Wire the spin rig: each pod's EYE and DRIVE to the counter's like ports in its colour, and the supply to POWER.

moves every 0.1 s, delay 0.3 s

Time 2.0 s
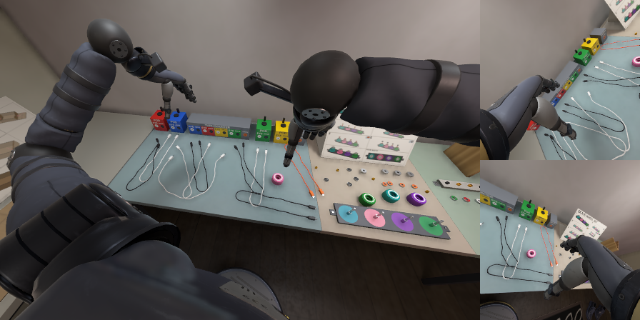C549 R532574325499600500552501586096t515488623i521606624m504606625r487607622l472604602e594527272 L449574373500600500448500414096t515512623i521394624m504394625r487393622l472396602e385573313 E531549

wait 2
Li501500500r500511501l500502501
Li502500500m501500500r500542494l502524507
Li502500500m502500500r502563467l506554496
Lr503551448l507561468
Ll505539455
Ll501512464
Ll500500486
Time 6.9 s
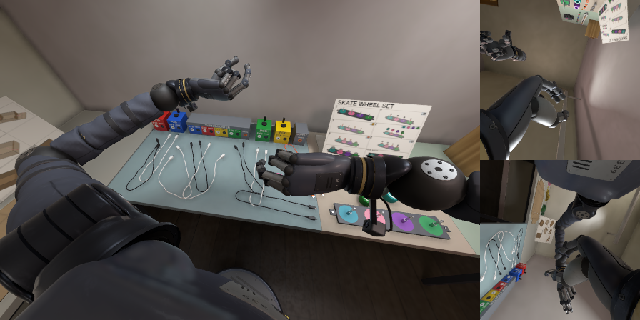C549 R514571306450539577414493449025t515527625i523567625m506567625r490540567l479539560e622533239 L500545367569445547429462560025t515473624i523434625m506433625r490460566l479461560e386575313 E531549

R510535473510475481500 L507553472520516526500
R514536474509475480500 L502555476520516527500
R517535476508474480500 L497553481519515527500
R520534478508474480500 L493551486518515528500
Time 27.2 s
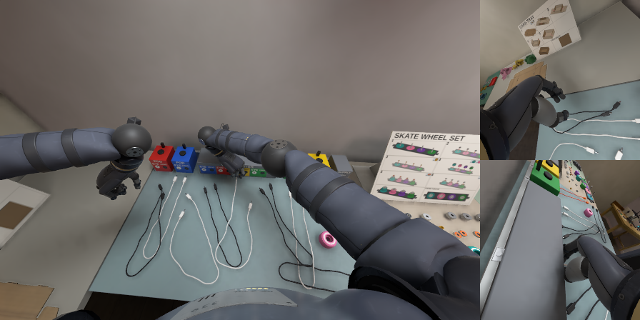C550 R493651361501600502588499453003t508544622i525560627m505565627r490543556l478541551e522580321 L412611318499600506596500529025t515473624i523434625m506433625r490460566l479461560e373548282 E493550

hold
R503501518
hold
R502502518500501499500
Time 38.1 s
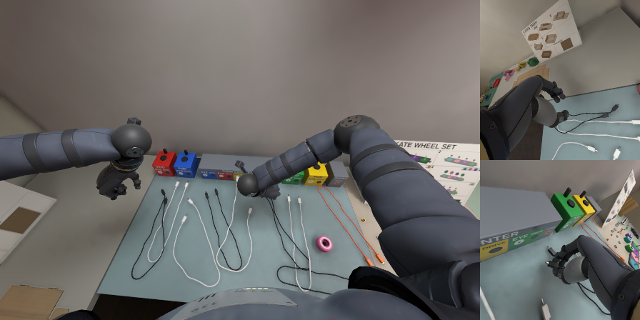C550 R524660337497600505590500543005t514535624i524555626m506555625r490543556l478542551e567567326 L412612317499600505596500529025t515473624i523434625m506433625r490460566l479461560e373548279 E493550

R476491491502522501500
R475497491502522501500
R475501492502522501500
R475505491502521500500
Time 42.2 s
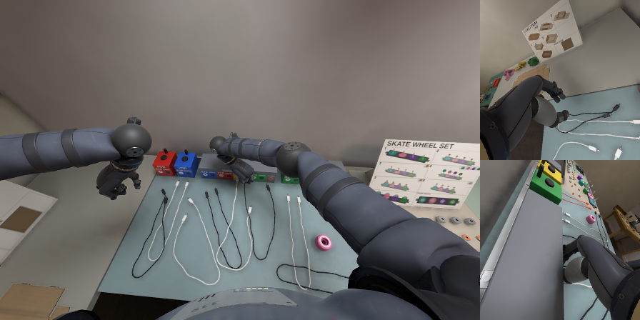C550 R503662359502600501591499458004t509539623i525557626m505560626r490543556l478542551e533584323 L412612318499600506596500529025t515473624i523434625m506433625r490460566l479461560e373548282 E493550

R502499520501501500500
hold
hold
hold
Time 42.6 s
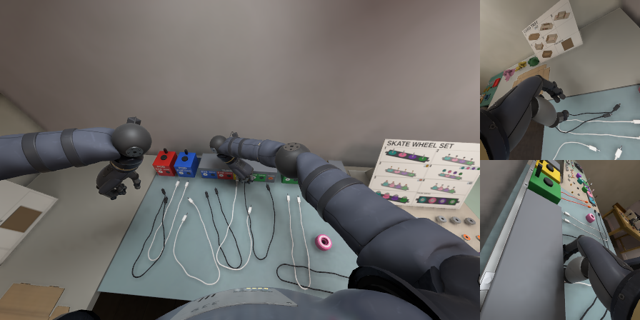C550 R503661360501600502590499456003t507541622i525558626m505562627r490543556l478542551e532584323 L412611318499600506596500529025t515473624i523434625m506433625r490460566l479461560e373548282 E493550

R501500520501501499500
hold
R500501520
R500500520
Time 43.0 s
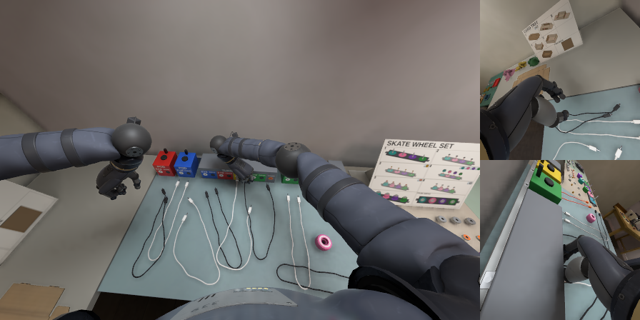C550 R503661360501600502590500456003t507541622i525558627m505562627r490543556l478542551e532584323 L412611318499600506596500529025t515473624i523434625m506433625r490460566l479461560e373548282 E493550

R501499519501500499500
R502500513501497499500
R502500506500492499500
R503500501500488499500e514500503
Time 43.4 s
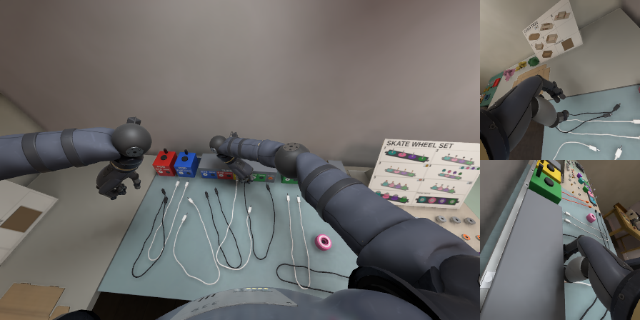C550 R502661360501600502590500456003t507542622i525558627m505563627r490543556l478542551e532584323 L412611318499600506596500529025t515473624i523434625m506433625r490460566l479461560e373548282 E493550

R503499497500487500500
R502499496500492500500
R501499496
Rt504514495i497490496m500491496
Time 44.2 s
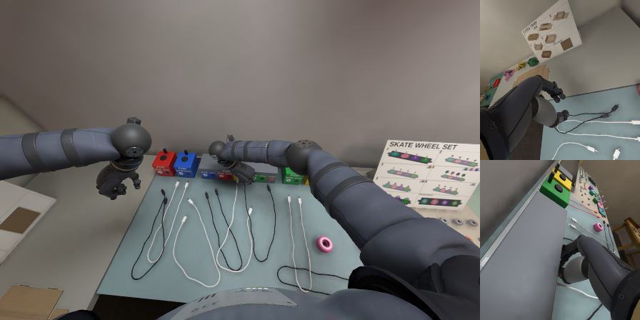C550 R504661355501600503596500473005t513536624i525556626m506556626r490543556l478542551e540583322 L412612317499600505596500529025t515473624i523434625m506433625r490460566l479461560e373548279 E493550

R500500500t503511496i498494497m499496497r500499502l500499501
R500499502t502500499i499503499m499504499r500498506l501498505
Rt502492500i500510499m500510499r500499506
R501498500t502490501i500510500m500510500r500498508l501499507
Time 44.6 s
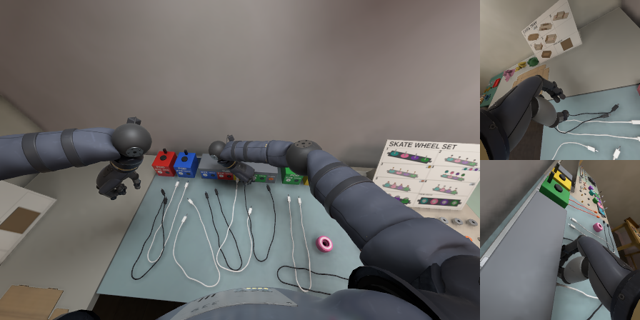C550 R504661355501600503596500473005t513536624i525556626m507556626r490543556l478542551e540583322 L412612317499600505596500529025t515473624i523434625m506433625r490460566l479461560e373548279 E493550

R501491497t501491501i499508500m500508500
R500482491t500496500i499503500m500503500
R498475481l500500501e513480508
R497474471t500501500m500499500e512472509
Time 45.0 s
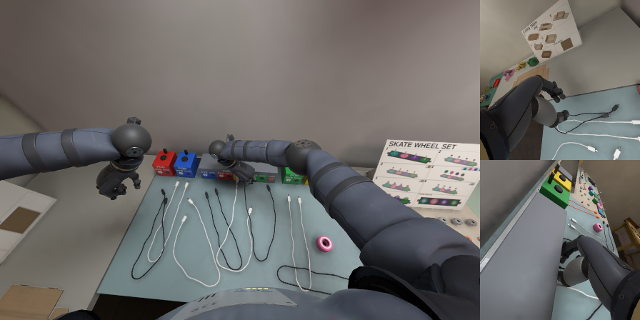C550 R504661356501600502596500473019t515530624i525564625m507565625r490541562l479539556e540583322 L412612317499600505596500529025t515473624i523434625m506433625r490460566l479461560e373548280 E493550

R498479468e510476507
R499485471e506479505
R499491478e502486503
R499494485
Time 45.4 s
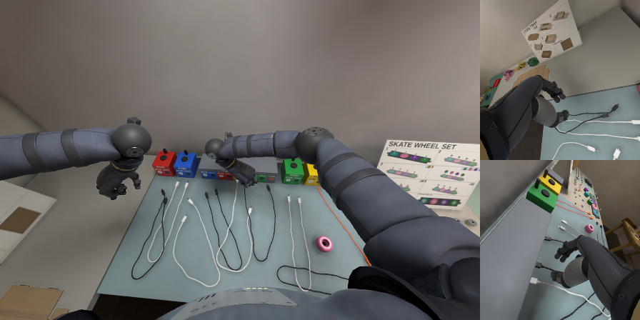C550 R503650346501600503596500474026t515526624i524567625m506567625r490540566l479539559e545575325 L412612317499600505596500529025t515473624i523434625m506433625r490460566l479461560e373548280 E493550

R499498492
R499499497
hold
hold
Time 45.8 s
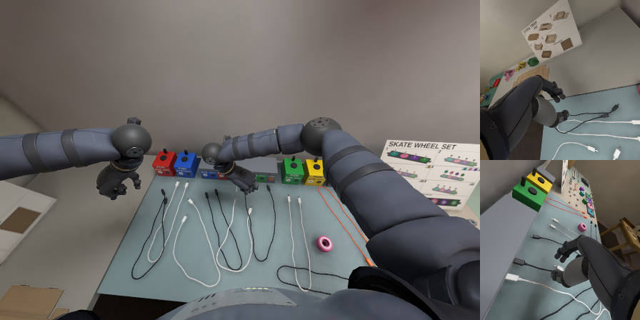C550 R503646338501600503596500474025t515527624i524567625m506567625r490540566l479539559e547569327 L412612317499600505596500529025t515473624i523434625m506433625r490460566l479461560e373548280 E493550

hold
R513501500500497500500
R526502501500493500500
R537503503501488500500e531486502
R545505504501484500500e532477502
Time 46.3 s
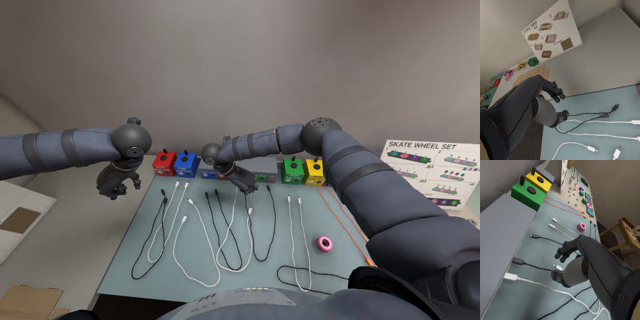C550 R503646337501600503597500474025t515527624i524567625m506567625r490540566l479539559e547569327 L412612317499600505596500529025t515473624i523434625m506433625r490460566l479461560e373548280 E493550

R547508505501482500500
R543512506501481500500e538496495
R533519509501484500500e529506494
R523525510501489500500
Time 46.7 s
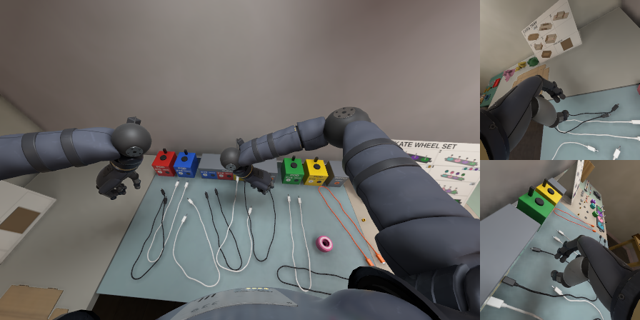C550 R517648339500600504600500490025t515527624i524567625m506567625r490540566l479539559e559563328 L412612317499600505596500529025t515473624i523434625m506433625r490460566l479461560e373548279 E493550

R511523509500494500500
R502516507
R499509503
R500503501
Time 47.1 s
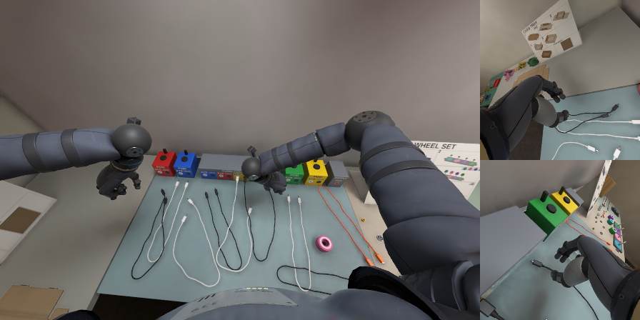C550 R533657343499600505599500515025t515527624i524567625m506567625r490540566l479539559e571564326 L412612317499600505596500529025t515473624i523434625m506433625r490460566l479461560e373548280 E493550

R500501500
hold
R500500500
hold
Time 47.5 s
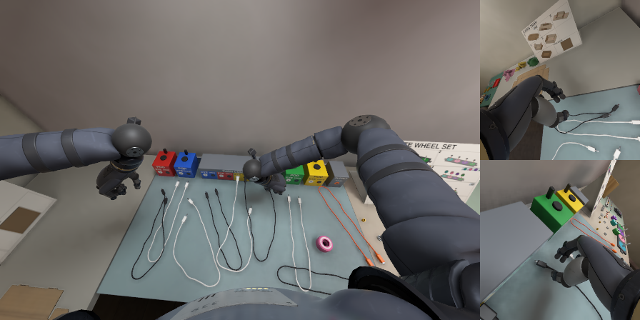C550 R533661344499600505599500516025t515527624i524567625m506567625r490540566l479539559e571566325 L412612317499600505596500529025t515473624i523434625m506433625r490460566l479461560e373548280 E493550

hold
R499504506501501500500
R498508513501502500500
R497512511500502500500
R498513507
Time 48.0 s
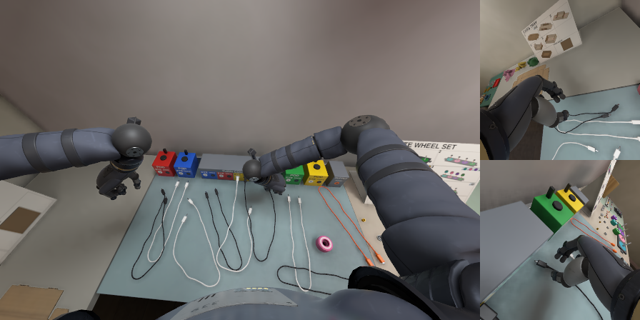C550 R533661344499600505599500516025t515527624i524567625m506567625r490540566l479539559e571566325 L412612317499600505596500529025t515473624i523434625m506433625r490460566l479461560e373548279 E493550

R499512503
R500511500
R500509500
R500506500
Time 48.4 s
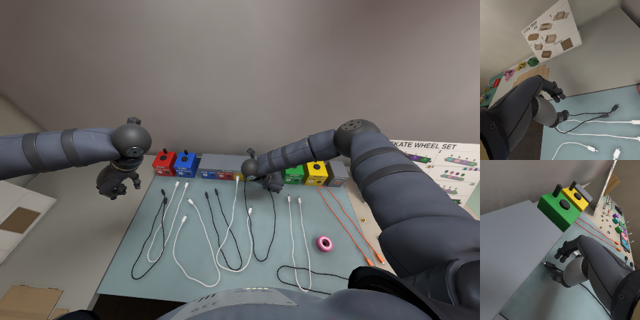C550 R532665348499600505599500513025t515527624i524567625m506567625r490540566l479539559e568570325 L412612317499600505596500529025t515473624i523434625m506433625r490460566l479461560e373548279 E493550

hold
hold
Rt500504500i500496500m500497501
Rt500505500m500496501
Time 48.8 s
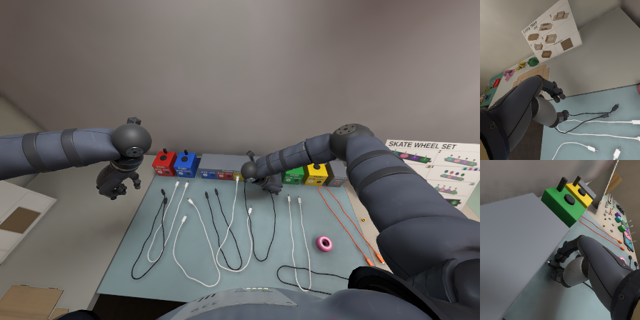C550 R532670349499600506599500513025t515527624i524567625m506567625r490540566l479539559e566573325 L412612317499600505596500529025t515473624i523434625m506433625r490460566l479461560e373548280 E493550

Ri500495500m500496500
Rt500504500i500495500m500495500
Rt500504500i500495500m500495500
Rt500504500i500495500
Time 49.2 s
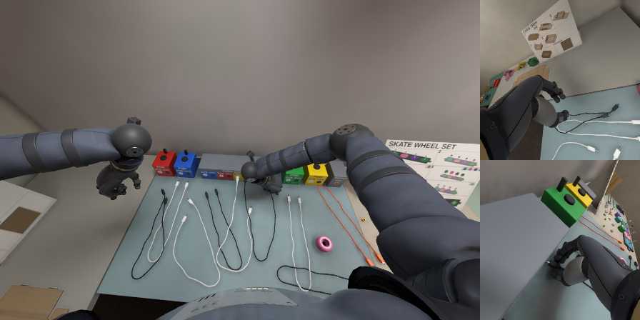C550 R532669349499600506599500513019t515530624i524564625m506564625r490540566l479539559e566572325 L412612317499600505596500529025t515473624i523434625m506433625r490460566l479461560e373548280 E493550

Rt500504500i500495500m500495500
Rt499500500i500499500m500495500
Rm500498500
Rt500508498i499496499m500499499
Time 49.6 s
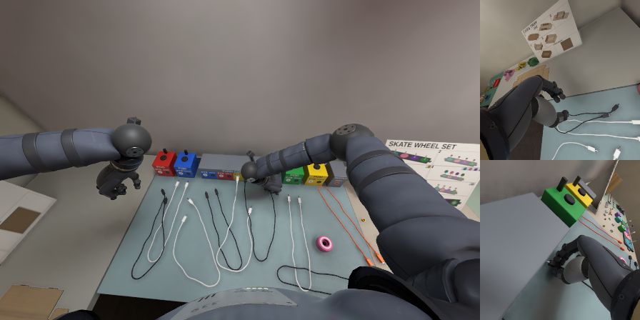C550 R532669349499600506599500513009t515534625i524559626m506559625r490540566l479539559e566572325 L412612317499600505596500529025t515473624i523434625m506433625r490460566l479461560e373548280 E493550

Rt501516495i499493498m499497498r500500497l500500497
Rt502520493i498491497m499494497l501500497
Ri498490496m499492496r500500497
Rr500500497l501501498
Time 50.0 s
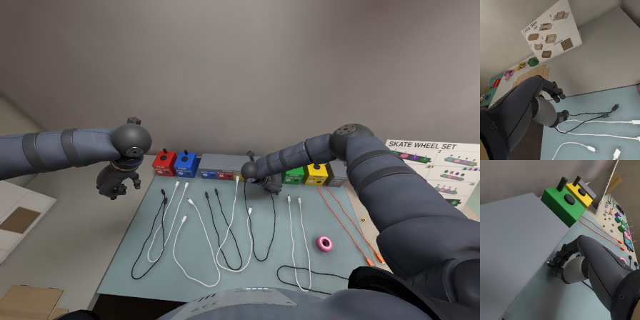C550 R532669349499600506599500513007t515534625i524557626m506557625r490540566l479539559e566572325 L412612317499600505596500529025t515473624i523434625m506433625r490460566l479461560e373548280 E493550

Rl501501498
Rr500500497l500500498
Rm500493497r500500497l500500498
hold
Rr500501497l500501498
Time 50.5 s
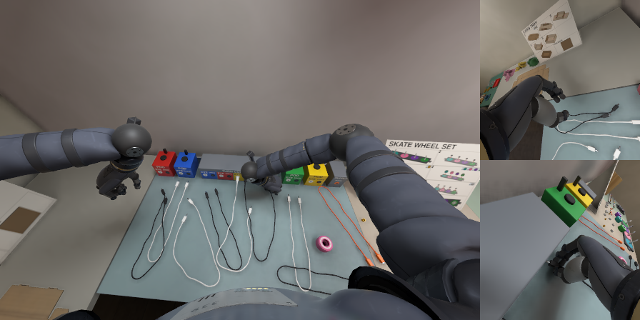C550 R532670349499600506599500513005t515536624i524557626m506557625r490540561l479540555e566573325 L412612317499600505596500529025t515473624i523434625m506433625r490460566l479461560e373548280 E493550

R501496498
R501490495
R500483492r500501499l500501499
R500480490
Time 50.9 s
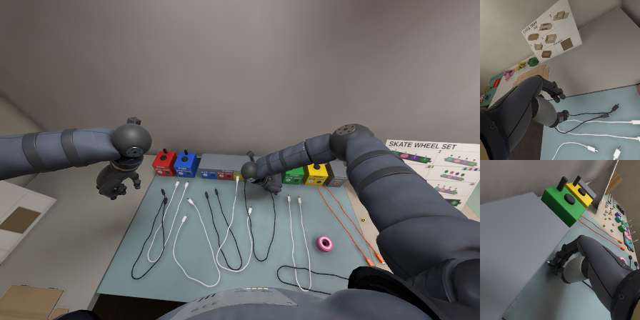C550 R532670349499600506599500513005t515536624i524557626m506557625r490540558l479540553e566573325 L412612317499600505596500529025t515473624i523434625m506433625r490460566l479461560e373548280 E493550

R500487493
Rr499502499l500500499
hold
hold
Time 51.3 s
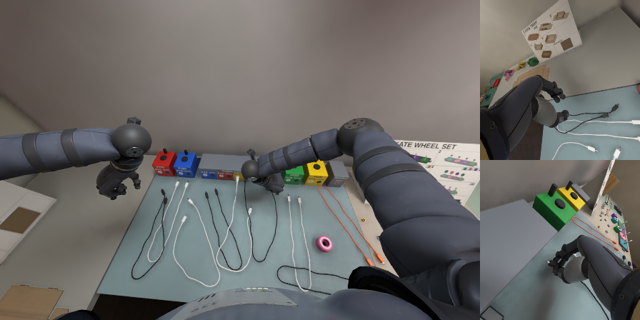C550 R532662345499600506599500513005t515536624i524557626m506557625r490541557l478542551e569568326 L412612317499600505596500529025t515473624i523434625m506433625r490460566l479461560e373548280 E493550

hold
R500487496500501500500
R501474492500502500500
R510465488500504500500
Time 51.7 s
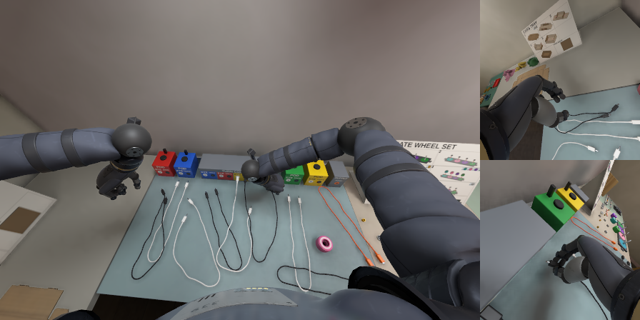C550 R532662345499600506599500513005t515536624i524557626m506557625r490543556l478542551e570568325 L412612317499600505596500529025t515473624i523434625m506433625r490460566l479461560e373548279 E493550

R521463484501506500500
R533470482501507500500
R542480482501508500500
R548489483501509500500
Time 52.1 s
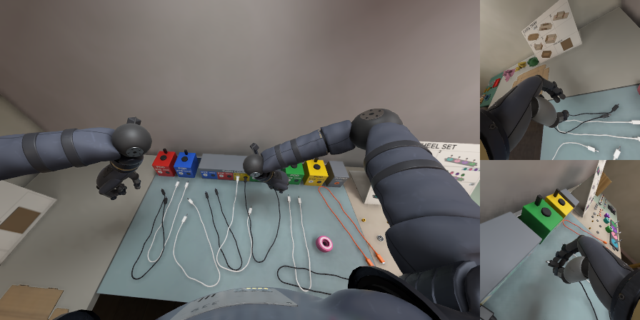C550 R535650341499600506600500509005t515536624i524557626m506557625r490543556l478542551e574562325 L412612317499600505596500529025t515473624i523434625m506433625r490460566l479461560e373548279 E493550

R550496484502509500500
R550501485502509500500e541495473
R549504485501510500500e537497472
R548510486501509500500e536502470
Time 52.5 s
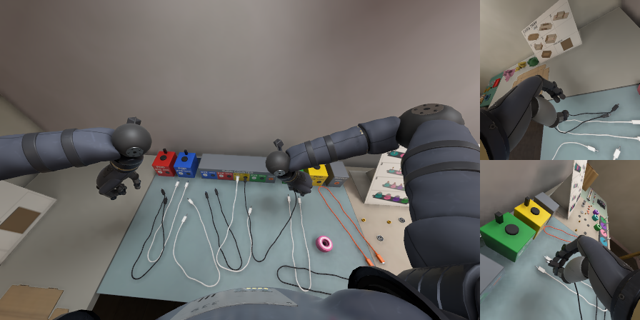C550 R554642333500600509600501496005t515536624i524557626m506557625r490543556l478542551e592555318 L412612317499600505596500529025t515473624i523434625m506433625r490460566l479461560e373548279 E493550

R545516486501508500500e534513466
R538521487501507500500e527518470
R529524490501505500500e517518478
R517521495501503499500e508514489
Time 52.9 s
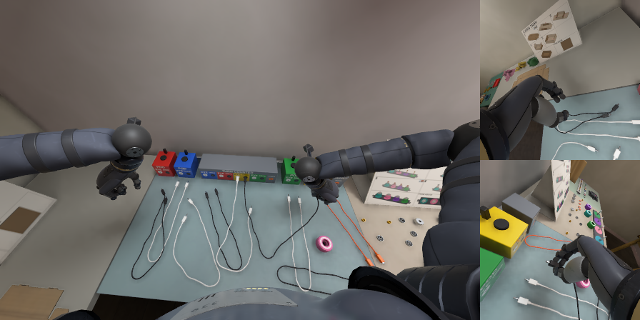C550 R576646327501599511598501483005t515536624i524557626m506557625r490543556l478542551e610554305 L412612317499600505596500529025t515473624i523434625m506433625r490460566l479461560e373548280 E493550

R509515497
R503509499
R501504499
hold
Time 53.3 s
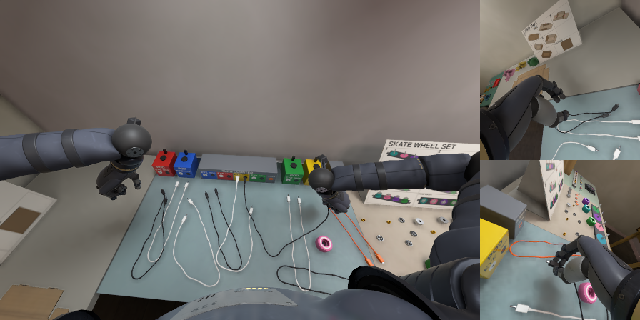C550 R587655323502599512597501476005t515536624i524557626m506557625r490543556l478542551e618562296 L412612317499600505596500529025t515473624i523434625m506433625r490460566l479461560e373548280 E493550

hold
hold
hold
R501502510499501500500
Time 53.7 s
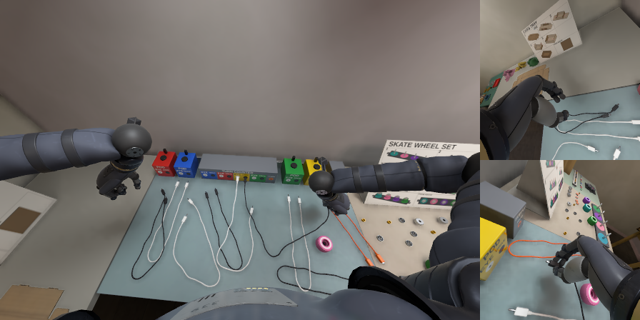C550 R587657323502599512597501476005t515536624i524557626m506557625r490543556l478542551e618563295 L412612317499600505596500529025t515473624i523434625m506433625r490460566l479461560e373548280 E493550

R502504521497501501500
R502506528495500501500
R502506532495500500500
R503506532495501500500
R503506529496501500500
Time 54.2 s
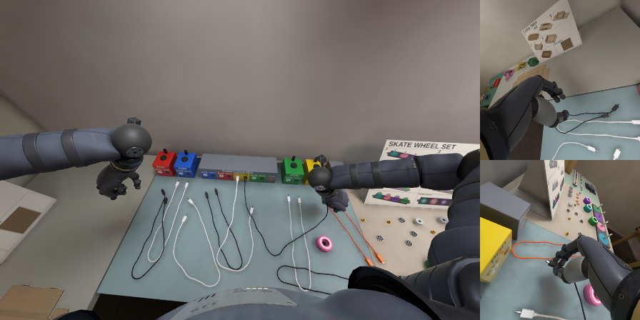C550 R588658327502599510597501475005t515536624i524557626m506557625r490543556l478542551e617563297 L412612317499600505596500529025t515473624i523434625m506433625r490460566l479461560e373548280 E493550

R502504523497500500500
R501501518
R501500512
R501500507
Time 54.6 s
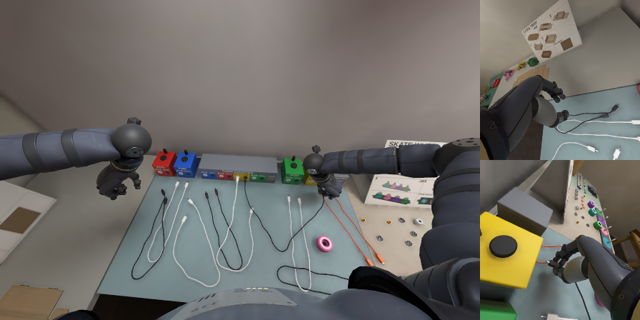C550 R589661340501600502597499474005t515536624i524557626m506557625r490543556l478542551e610565304 L412612317499600505596500529025t515473624i523434625m506433625r490460566l479461560e373548279 E493550

R501500505
R500500504
R500500503500501500500
R500500504
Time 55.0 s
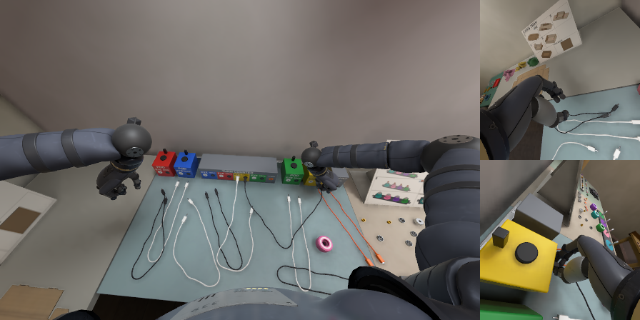C550 R590661346501600501597499474005t515536624i524557626m506557625r490543556l478542551e607565306 L412612317499600505596500529025t515473624i523434625m506433625r490460566l479461560e373548279 E493550

R499500506500502500500
R499500508501504500500
R498500511501505500500
R497500514501506500500
